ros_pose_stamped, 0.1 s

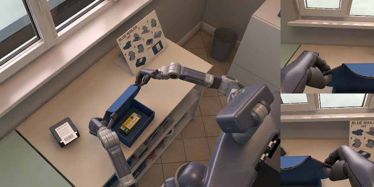R 625 -146 182, 20 60 -78, 96 -26 5, 0, tips 15 40 124, 21 53 125, 4 53 125, -13 52 122, -27 51 110. L 617 147 183, 23 -58 -78, -95 -31 -5, 0, tips 15 -38 124, 22 -51 125, 4 -52 124, -13 -51 122, -28 -50 109. Base. Camera 34 567 1458, 35 -44 -83, -77 -63 1
right_pose: {position: {x: 0.6249, y: -0.1461, z: 0.1823}, orientation: {x: -0.742, y: -0.581, z: -0.278, w: 0.183}}
right_gripper: {position: 0.0000}
right_thumb: {thumb_x: 0.0155, thumb_y: 0.0402, thumb_z: 0.1239}
right_index: {index_x: 0.0207, index_y: 0.0530, index_z: 0.1252}
right_middle: {middle_x: 0.0039, middle_y: 0.0533, middle_z: 0.1247}
right_ring: {ring_x: -0.0129, ring_y: 0.0522, ring_z: 0.1223}
right_little: {little_x: -0.0274, little_y: 0.0508, little_z: 0.1097}
left_pose: {position: {x: 0.6174, y: 0.1472, z: 0.1833}, orientation: {x: 0.757, y: -0.563, z: 0.281, w: 0.174}}
left_gripper: {position: 0.0000}
left_thumb: {thumb_x: 0.0153, thumb_y: -0.0381, thumb_z: 0.1237}
left_index: {index_x: 0.0218, index_y: -0.0508, index_z: 0.1251}
left_middle: {middle_x: 0.0041, middle_y: -0.0519, middle_z: 0.1242}
left_ring: {ring_x: -0.0130, ring_y: -0.0510, ring_z: 0.1223}
left_little: {little_x: -0.0279, little_y: -0.0501, little_z: 0.1094}
base: {forward: 0.0000, left: 0.0000, turn_left: 0.000}

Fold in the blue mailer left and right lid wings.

right_pose: {position: {x: 0.6178, y: -0.1429, z: 0.1808}, orientation: {x: -0.788, y: -0.516, z: -0.293, w: 0.164}}
right_thumb: {thumb_x: 0.0178, thumb_y: 0.0597, thumb_z: 0.1155}
right_index: {index_x: 0.0200, index_y: 0.0421, index_z: 0.1211}
right_middle: {middle_x: 0.0047, middle_y: 0.0492, middle_z: 0.1226}
right_ring: {ring_x: -0.0119, ring_y: 0.0473, ring_z: 0.1204}
right_little: {little_x: -0.0274, little_y: 0.0511, little_z: 0.1097}
left_pose: {position: {x: 0.6103, y: 0.1443, z: 0.1822}, orientation: {x: 0.798, y: -0.500, z: 0.297, w: 0.157}}
left_thumb: {thumb_x: 0.0175, thumb_y: -0.0569, thumb_z: 0.1163}
left_index: {index_x: 0.0202, index_y: -0.0402, index_z: 0.1206}
left_middle: {middle_x: 0.0041, middle_y: -0.0501, middle_z: 0.1232}
left_ring: {ring_x: -0.0121, ring_y: -0.0459, ring_z: 0.1201}
left_little: {little_x: -0.0279, little_y: -0.0497, little_z: 0.1094}
